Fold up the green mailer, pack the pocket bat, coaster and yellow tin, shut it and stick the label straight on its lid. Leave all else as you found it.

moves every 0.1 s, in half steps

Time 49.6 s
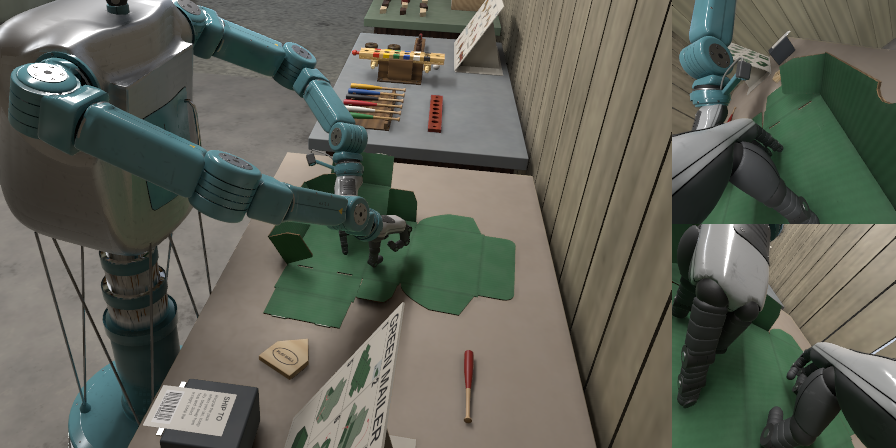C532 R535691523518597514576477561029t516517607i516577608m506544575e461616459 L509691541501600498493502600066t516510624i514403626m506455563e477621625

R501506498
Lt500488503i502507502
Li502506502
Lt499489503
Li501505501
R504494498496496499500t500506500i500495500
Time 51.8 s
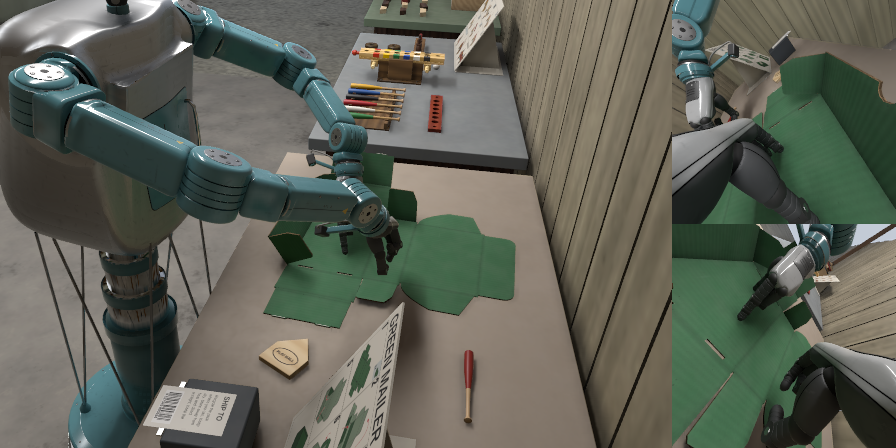C532 R533682502529595489535500594015t516519607i519555608m506544574e459608446 L509691540501600498493502600066t516511623i514405626m506455563e477621625

Rt500506498i501496497m500500499 Lt499485504i501507502
Rt500502499i500498499m501500500 Lt500483504i502509502
Rt501505500i500499500m501500500
Rt501504500m500500501 Lt500485504i502509502
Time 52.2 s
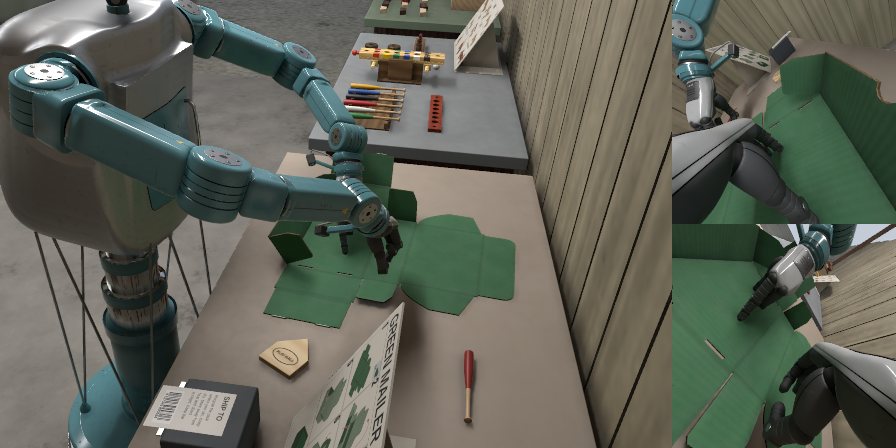C532 R533682502529595489535500594010t516522606i519552607m507544574e459608446 L509691541501600498493502600066t515510624i514403626m506455563e477621625

Lt500487503i502507501
Rt500505500i500499500m499500500 Lt500489503i502505501
Rt500505501 Li501504501
Lt500491502i501504501
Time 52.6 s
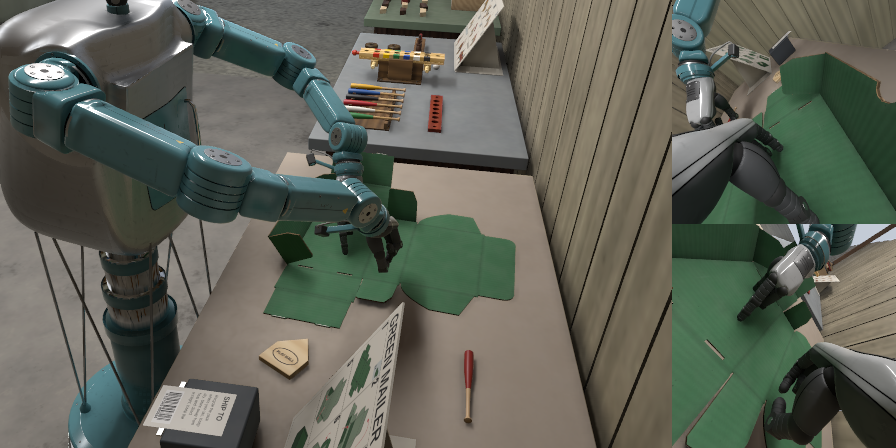C532 R533682502529595489535500594004t517529607i519551608m506543574e459608446 L509691541501600498493502600066t516510624i514402626m506455563e477621625

Rt500505500 Lt499493502i501502501m500500501
Rt500505500 Lt499494501i501500500m500500502
Rt500506500 Lt500494502i502501501m500501503
Rt500505500 Lt500490502i502504501
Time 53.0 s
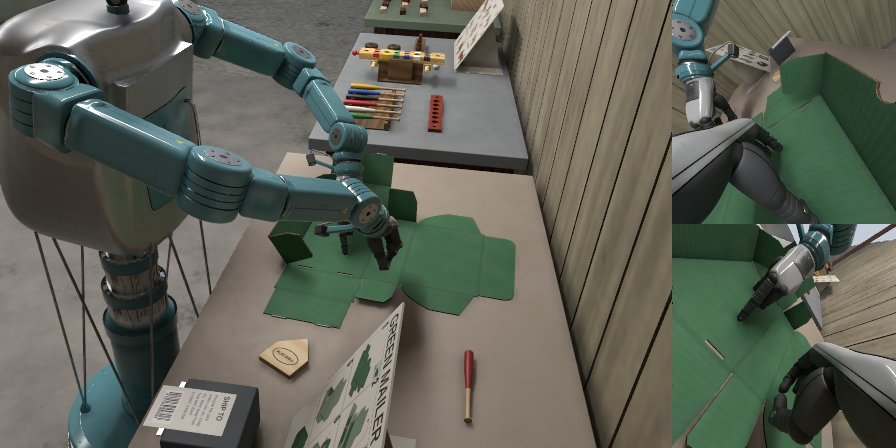C532 R533682502529595489535500594000t517534607i519551608m506543574e459608446 L509691541501600498493502600067t515511623i514402626m506456565e477621625

Rt500505500 Lt500492502i501503501
Rt500505499 Lt500493502i501501500
Rt500505499 Lt500494502i501499500m500500501
Rt501504497i501496497 Lt500495502m500500502
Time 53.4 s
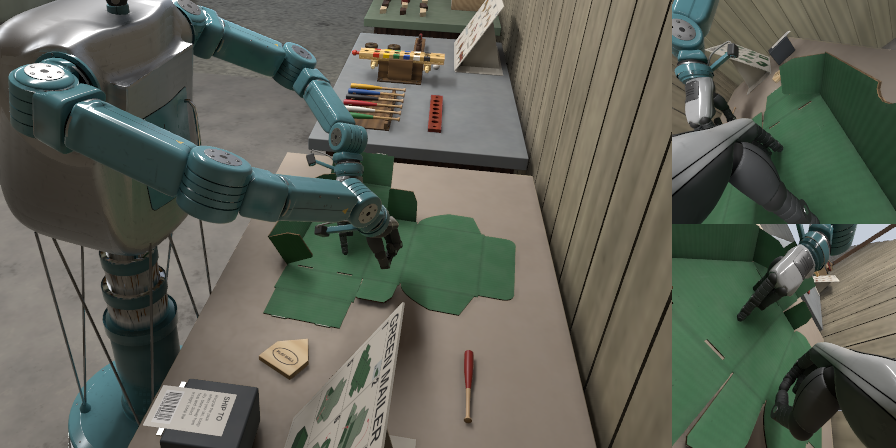C532 R533682502529595489535500594000t517539607i519551608m506543574e459608446 L509691540501600498493502600067t515511623i514403626m506456566e477621624

Rt501506496i501494496m500500497 Lt500492502i502500500m500500503
Rt501502498i501497498 Lt500486503i502508502m500500502
R503504497502502501500t500499500i500501500 L493532505t500478504i502516503m500500499
R499506492503504503500t499490503i499512502m500500501 L493534505t500481504i502514503m500500497
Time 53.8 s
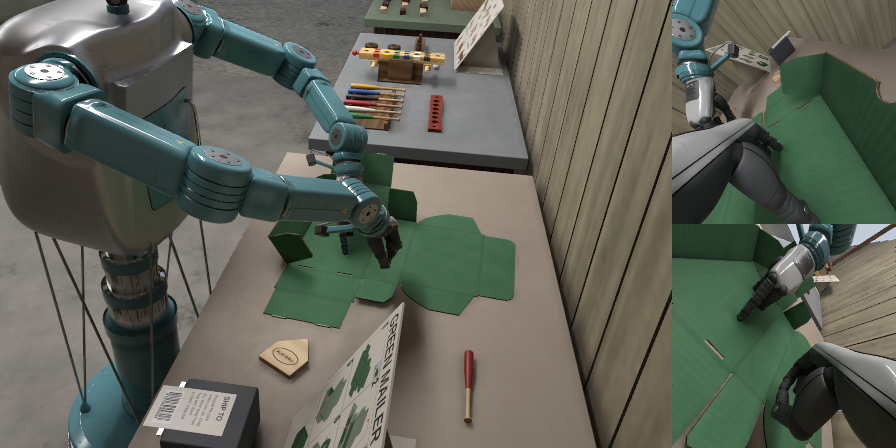C532 R533682502529595489536500593000t518539606i520551607m506543571e459608446 L509691541501600498493502600067t515511624i514402626m506456569e477621625

R497510487505506504500t498482502i497522501m500500502 L493536505t500485503i501509502
R494512485506508505500t498481501i497524500 L494538508t500489502i501505501m500500497
R494512482508510506500t499485500m500500502 L494540508t500487503i501506502
R494514479508510506500 Lt500482504i501511502m500499498
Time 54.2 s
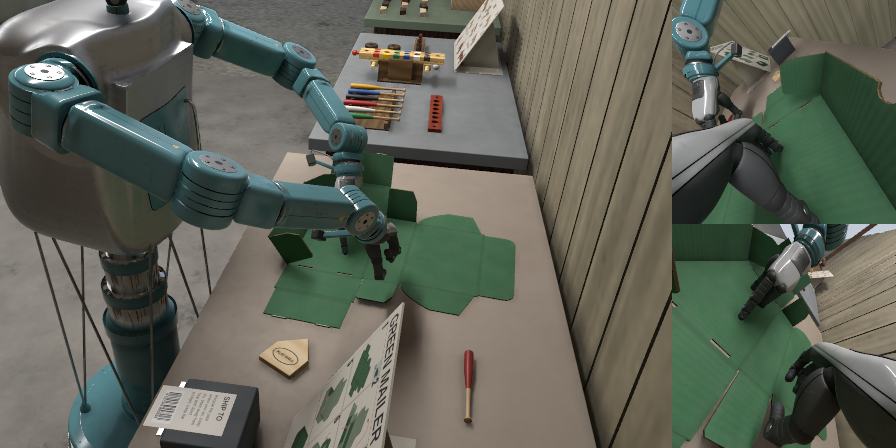C532 R531684499526596492541497591023t516521608i517575608m506543573e458610443 L509691540501600499493501600066t515511623i514403626m506456565e477621624

R492514478509510505500t500496499 Lt500486503i502507501m500499498
R492514478510512506500 Lt500490502i502505501
R494514479509512508500 Lt500488503i502507502
R494514479509510508500e490504484 Lt500490502i501505501
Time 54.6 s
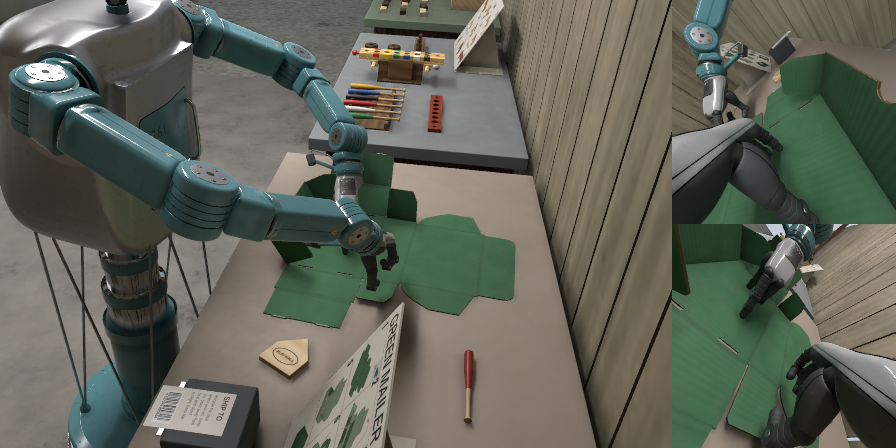C532 R529686495521598496548493587028t516517607i516577608m506543574e455612439 L509691541501600498493502600067t515510624i514402626m506455563e477621625

R494514479508510506500 Lt500492502i501503501m500500501
R494514476509510505500 Lt500492502i501503501m500500502
R494514479509510505500 Lt500487503i501506501
R492516478509512508500 Lt500489503i501504501m501500500
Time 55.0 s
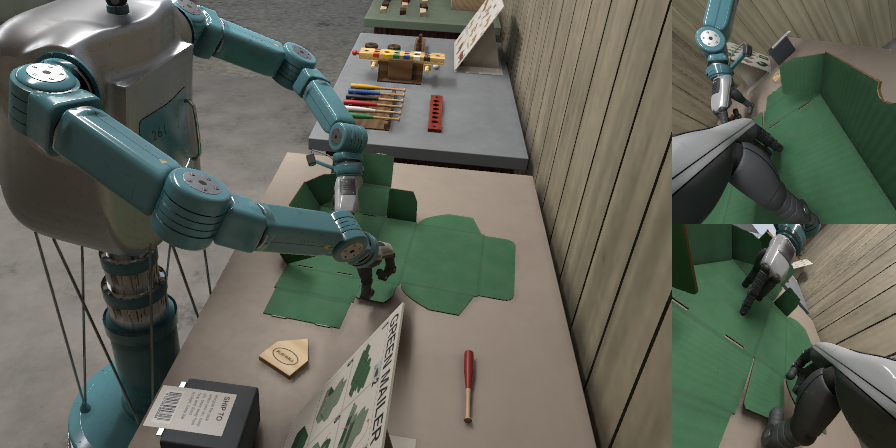C532 R527689490518598501555489583028t516517607i516577608m506543574e452613435 L509691541501600498493502600067t516510624i514402626m506455565e477621624

R494522485508510506500 Lt500492502i501503501
R499530492505506504500 Lt499493502i501501501m500500501
R503532500
R503526505 Lt500490502i501505501
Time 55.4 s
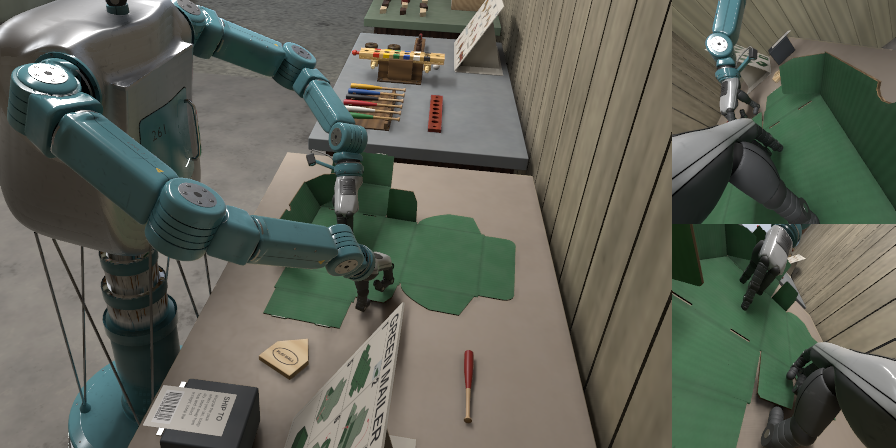C532 R525694489515599504559488580028t516517607i516577608m506543574e451617435 L509691541501600498493502600067t515510624i514402626m506455565e477621625

R505518507 Lt500485503i501509502
R507508511 Lm500500498
R506508515
R507508516t501500500 Lt500488503i502505501
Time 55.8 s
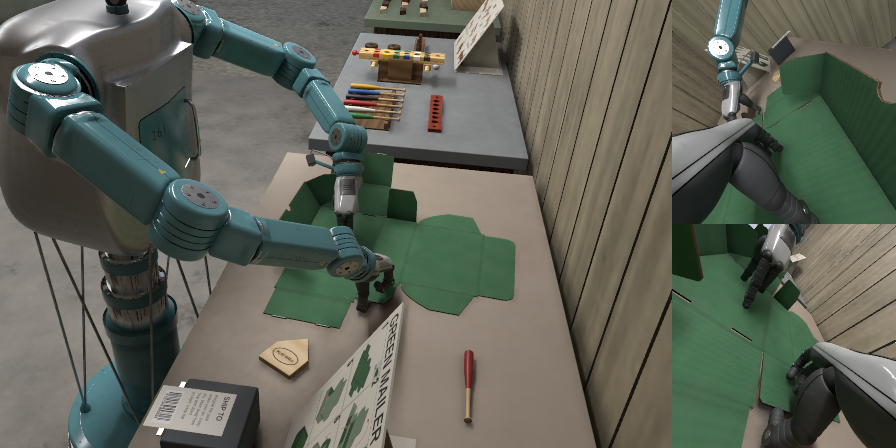C532 R526695490515599504559488580029t515516607i516577608m506543574e451618437 L509691540501600498493502600067t515511623i514403626m506455564e477621624

R506508515 Lt500490503i502503501
R506508515t502501499 Lt500492502i502501500
R506508515t502502499 Lt500493502i502500500m500500502
Lt500487503i502506501
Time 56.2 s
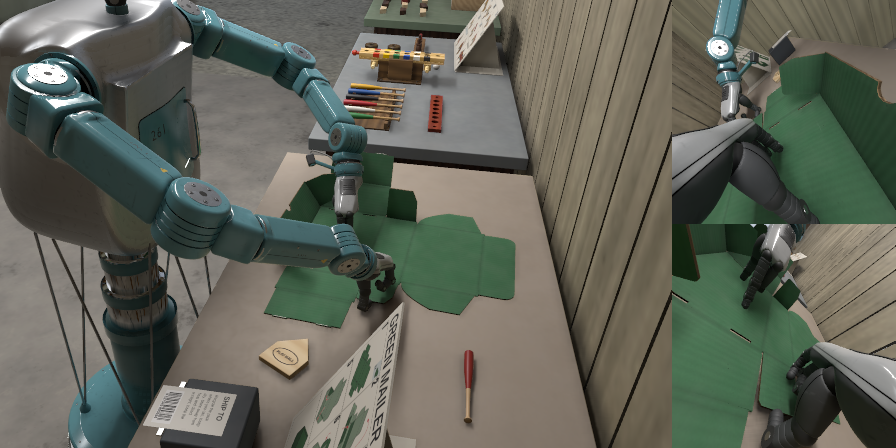C532 R527695491515599503559489580030t515515607i516577608m506543574e452618438 L509691540501600498493502600067t515512623i514404626m506455564e477621624

Lt500478504i502514502
Rt503503499 Lt500469504i502523502
Lm500500499
Rt503503499 Lt500468504i502522502m500500498
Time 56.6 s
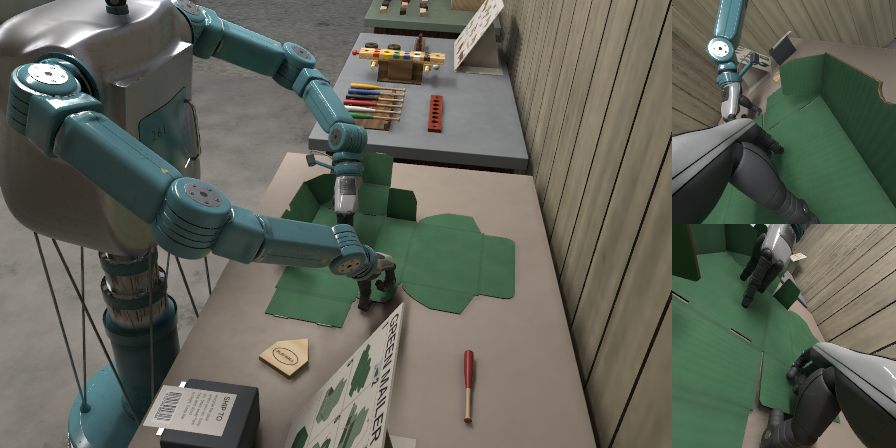C532 R527695491515599503559488580029t515516607i516577608m506543574e452618438 L509691540501600498493503600065t515511623i513408627m506455565e477622625

R503500515
R504492517503502500500
R506482518504504501500
R506476518504504501500t504503499
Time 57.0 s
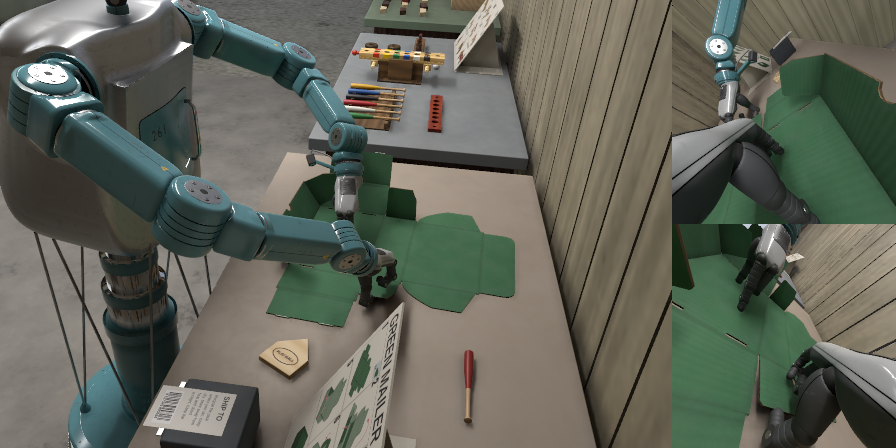C532 R527692492515599505561487579029t515517607i516577608m506543574e452617438 L509691540501600497493503600065t516511623i513408627m506455564e477622625

R506470521504506501500e511468496
R508466525506506500500e514462499
R510462532507508501500e516462503
R510464537507508501500
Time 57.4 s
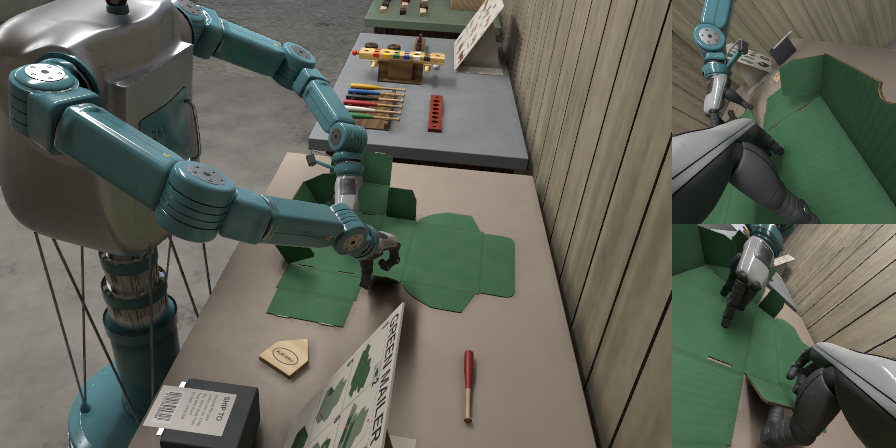C532 R528684497515599508564484575026t518519606i516577608m506543574e454610437 L509691540501600497493503600064t516511623i513409627m506455564e477622625

R513468537504510501500
R517470543506510500500t501500500
R519478549507510501500t501499500
R519486555507510501500t500499500
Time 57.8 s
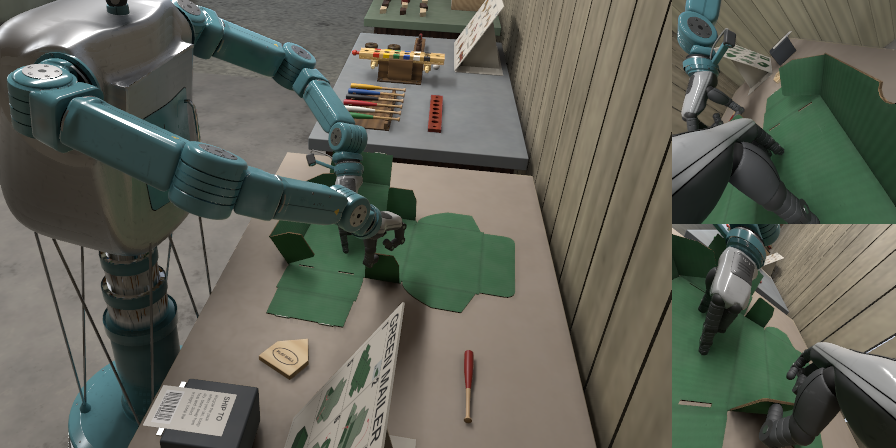C532 R531679506516598511569481570027t519519606i516577608m506543574e458604441 L509691540501600497493503600064t516511623i513409627m506455564e477622625

R522498555506512500500t500499500
R520508554506512500500t499499500
R517522551506508500500
R517530545506506500500t498499500e507528548
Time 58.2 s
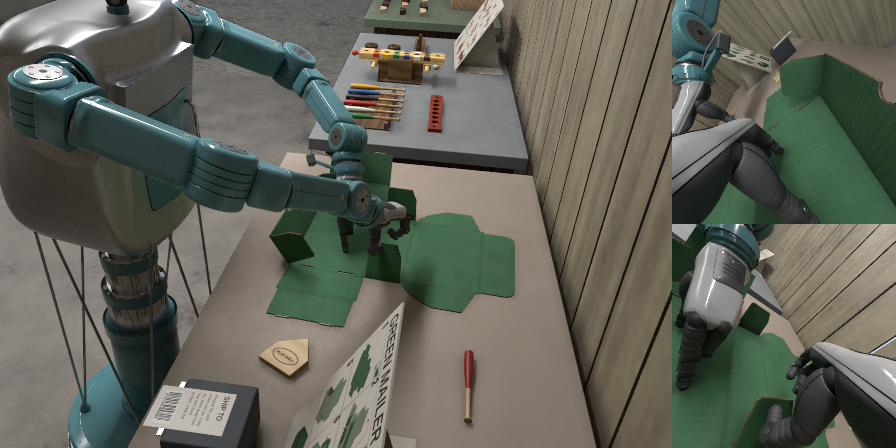C532 R534680518517598514573478564028t518518606i516577608m506543574e461607450 L509691540501600497493503600064t516511623i513409627m506455564e477622625

R515536538t498499500e506526549
R513540532e501532545
R511542525t499499500e498538537
R510538516e496534530
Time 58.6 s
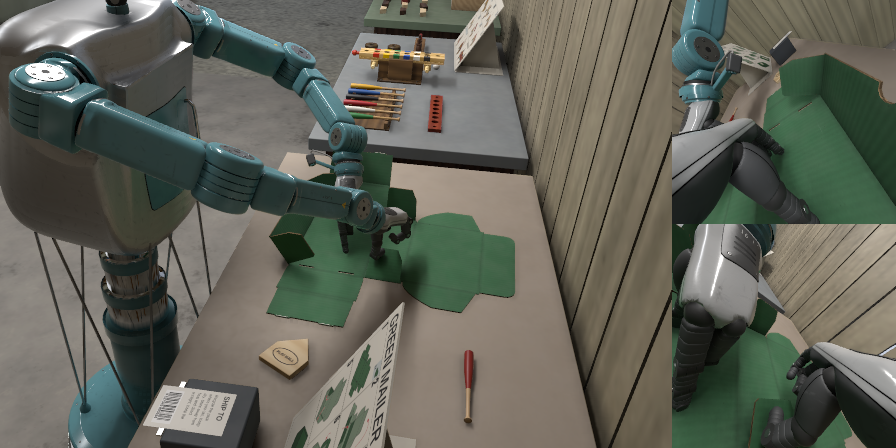C532 R536688524517597515574477563028t516517607i516577608m506543574e462613459 L509691540501600497493503600064t516511623i513409627m506455564e477621625

R508532509
R506524505
hold
R504506501
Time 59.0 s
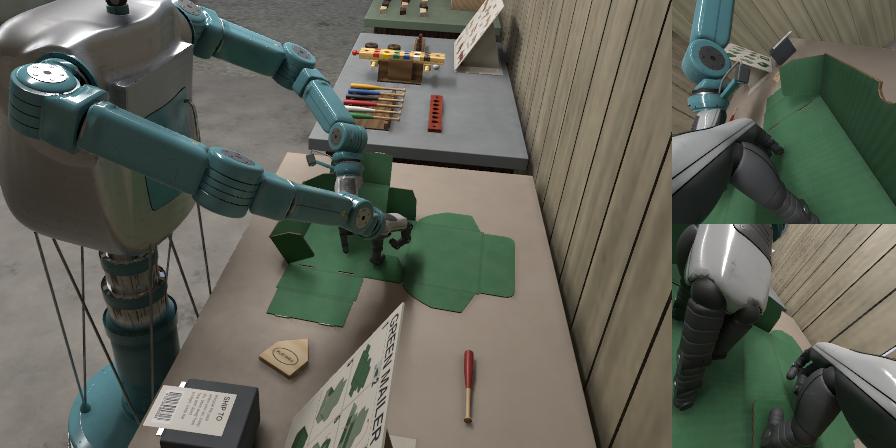C532 R536691525517597515574477563029t516517607i516577608m506543574e461617463 L509691540501600497493503600064t516511623i513409627m506455564e477622625

hold
hold
R503490497491490498500t500502500i500497500
R502474491483480496500t501505500i500495500
R503464484478476495500
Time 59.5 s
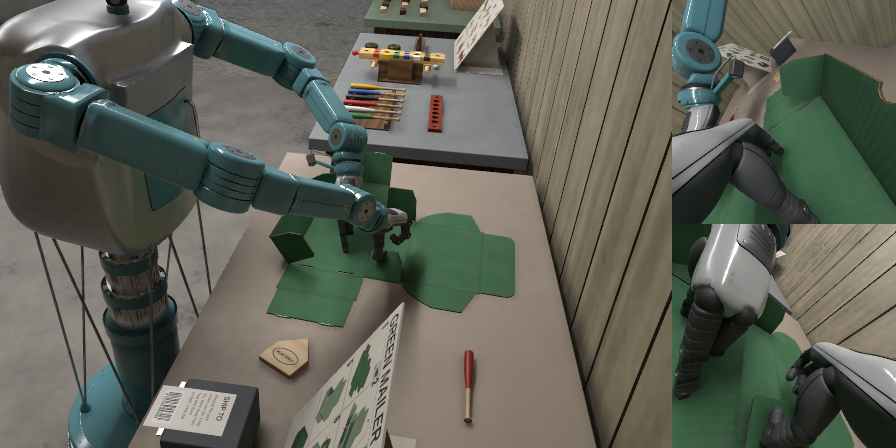C532 R536688524519598508568481571024t516519607i516574608m506543574e462614462 L509691540501600497493503600064t516511623i513409627m506455564e477622625

R500466479478474495500t501504500i501495500
R498476465478472495500t501503500i501495500
R497486448478470492500i500495500
R496494436480470493500i500495500
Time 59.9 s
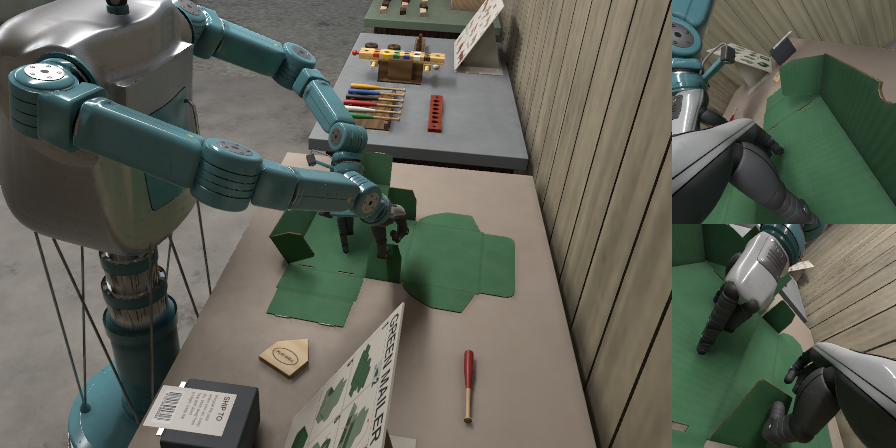C532 R535682515524597497551491586018t517523607i517568608m506543574e462609456 L509691540501600497493503600064t516511623i513409627m506455564e477622625

R496498434480472493500t500503500i500495500
R495504444482474493500t500503500i501495500
R496506458485476493500t500504500i501495500e494496476
R498506477490486497500t501504500i501495500
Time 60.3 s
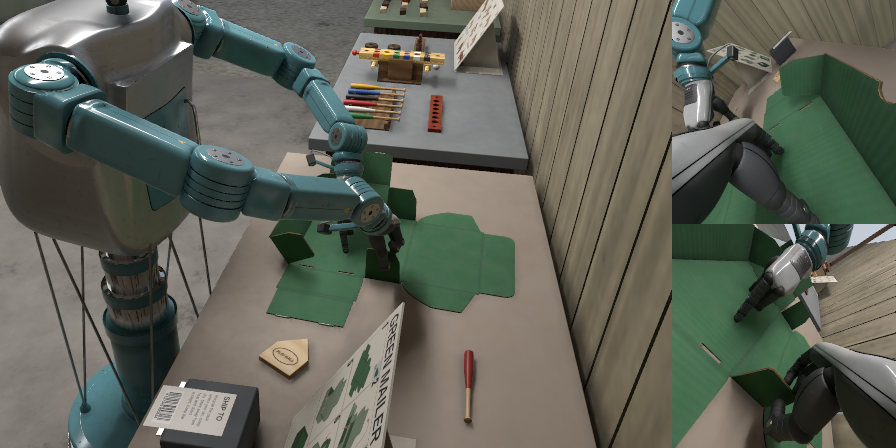C532 R534682504530595490534499594012t517526607i518563608m506543574e460609448 L509691540501600497493503600064t516511623i513409627m506455564e477621625

R504504493t500504500i500495500
Rt500504500i500495500
Rt500504500i500495500
R503502500t500504500i500495500
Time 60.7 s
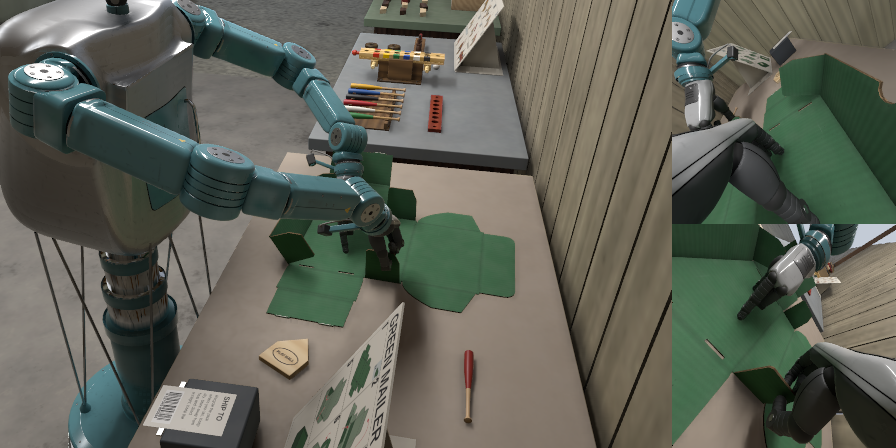C532 R534682503530595489534500594004t517531607i518557608m506543574e460608448 L509691540501600497493503600064t516511623i513409627m506455564e477621625

Rt501504500i501495500
Rt500504500i501495500
Rt500504499
Rt500501499i500498499
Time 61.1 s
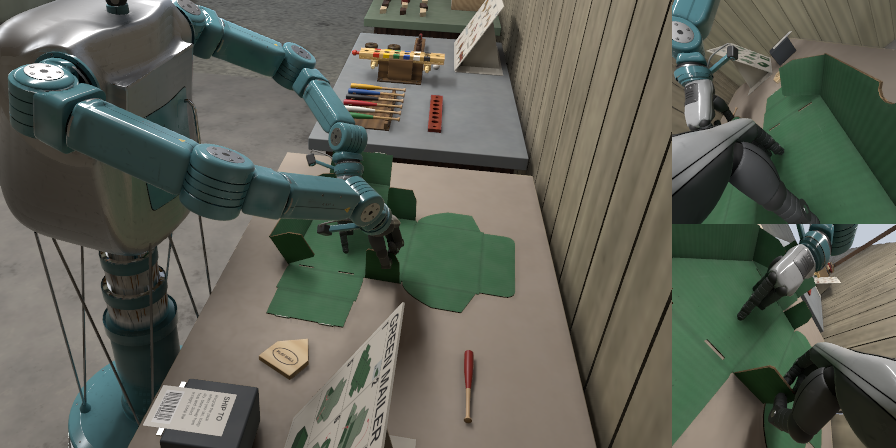C532 R534682503530595489534500594000t517535607i519552608m506543575e460608448 L509691540501600497493503600064t516511623i513409627m506455564e477621625

Rt501506495i501494495m500500498
Rt502513492i503489491m500500497
Rt502518489i503485489m500500497
Rm500500497
Rt502519489i503484489m500500497
Ri503484489m500500497
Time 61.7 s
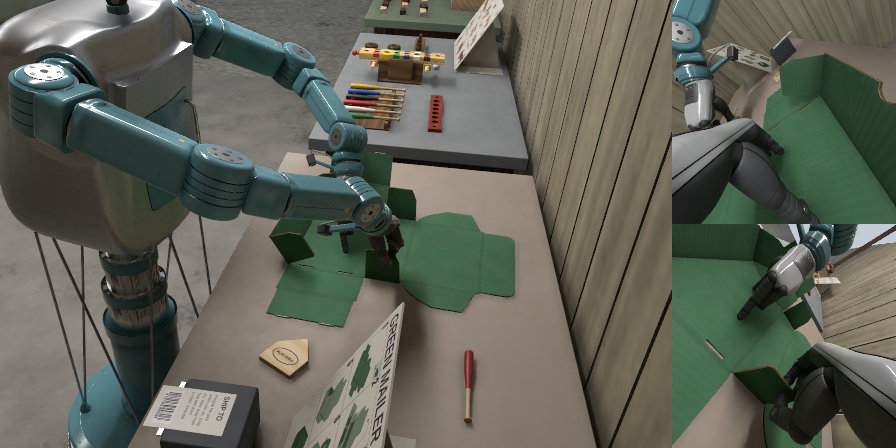C532 R534682504530595489534500594000t518536606i520550607m506544571e460608448 L509691540501600497493503600064t516511623i513409627m506455564e477621625

Rm500500497
Ri503484488m500500497
hold
R494498500502500504500m500500497
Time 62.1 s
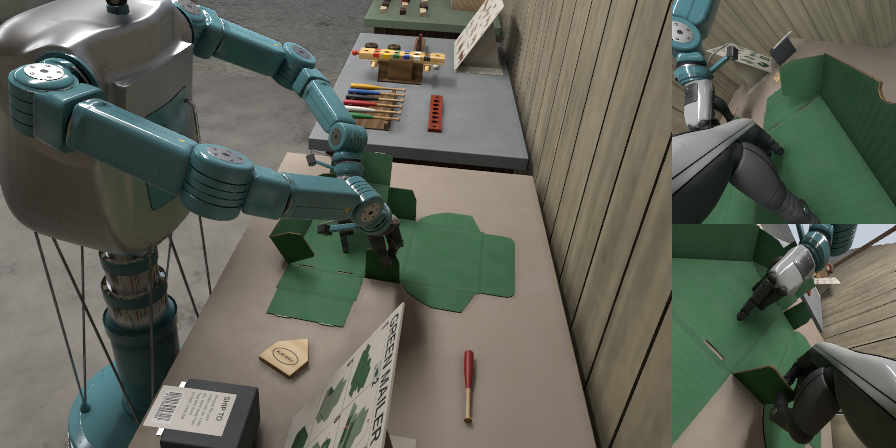C532 R534682504530595489534500594000t518536606i520550607m506545568e460608448 L509691540501600497493503600064t516511623i513409627m506455564e477621625

R481488505502500510500
R465482510503500513500
R458484512504500514500i504483487m500500497
R455488517506502515500
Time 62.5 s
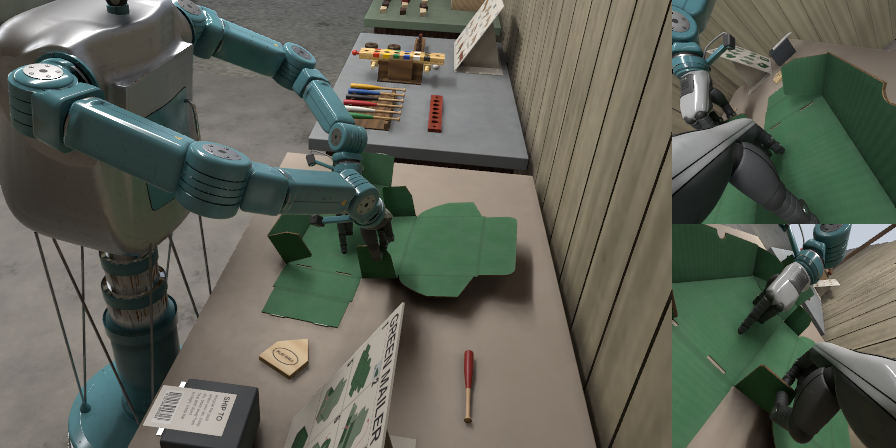C532 R528679505524597492533500594000t517537607i519550608m506545566e459606444 L509691540501600497493503600064t515511623i515408627m506455564e477622625

R453490518504506517500
R454496524506512515500t504520487i505481484m500500498 Lt501476504i501512501m500499499
R456504528506520515500e506470500 Lt501481504i500507501
R460510529507528514500 Lt501485504i500504501
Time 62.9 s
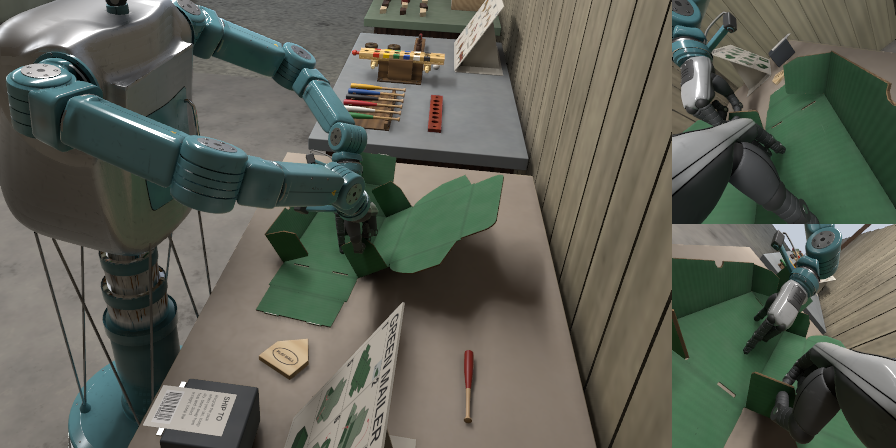C532 R519677509514599494542500591000t517537606i519551609m506545563e459601442 L509691540501600497494503600065t515511623i516408627m506455563e477622625

R464516530507532514500 Lt500487503i499501500
R470522530507534514500 Lt500481504i499509501m500501500
R473526529508536512500 Lt500480504i499511501
R478526529508534509500
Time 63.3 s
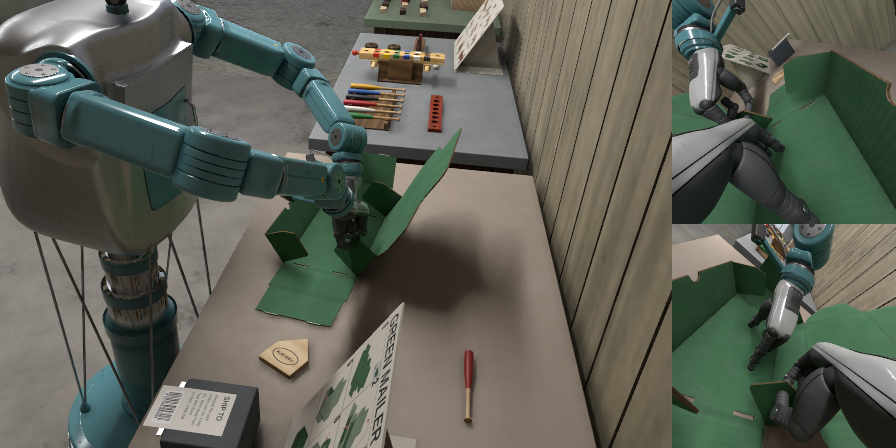C532 R512680514505600496563500578000t517537606i519551609m506545562e460599443 L509691540501600497494503600066t515511623i516406627m506455563e477621625

R484526523506528508500
R490522518505520507500
R493518512505512504500t503519489i505480482
hold
